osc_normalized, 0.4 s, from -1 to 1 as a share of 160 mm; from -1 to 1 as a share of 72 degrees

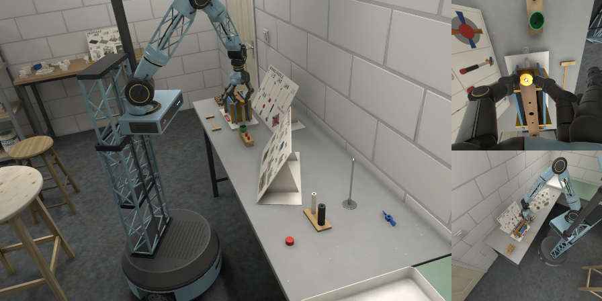R 457 415 183, 1 0 -100, -96 -30 -1, 24, tips 0 -25 175, 30 117 163, 0 22 177, -30 117 163. Base. Camera 855 -1483 1034, -23 82 -52, 97 21 -11

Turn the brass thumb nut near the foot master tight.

[-0.001, 0.002, -0.009, -0.004, 0.003, -0.608, 0.88, 0.000, 0.006, -0.001, 0.000, -0.061, 0.040, 0.000, 0.000, 0.000, 0.000, -0.061, 0.040, 0.000, 0.000, 0.000]
